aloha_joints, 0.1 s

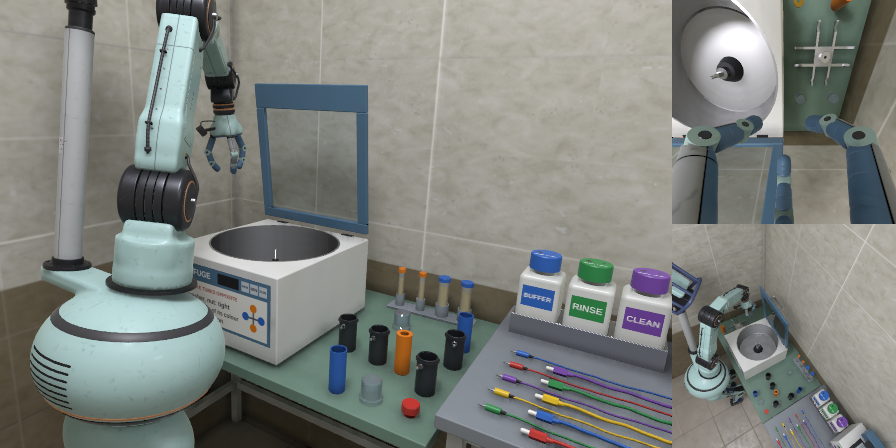R joints -34 8 99 -10 62 -22, 398 241 1112, 12 -1 -99, 50 87 5, 56, tips 0 -36 146, 31 18 147, -31 18 147. Torso joints 267. Base. Camera -602 -764 1296, 82 52 -24, 54 -84 4
[-0.597, 0.136, 1.722, -0.172, 1.075, -0.383, 0.39, 0.000, -0.036, 0.146, 0.031, 0.018, 0.147, -0.031, 0.018, 0.147, 0.267, 0.000, 0.000, 0.000]

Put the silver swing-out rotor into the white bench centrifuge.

[-0.628, 0.228, 1.773, -0.160, 0.953, -0.338, 0.39, 0.000, -0.037, 0.146, 0.031, 0.018, 0.147, -0.031, 0.018, 0.147, 0.267, 0.000, 0.000, 0.000]
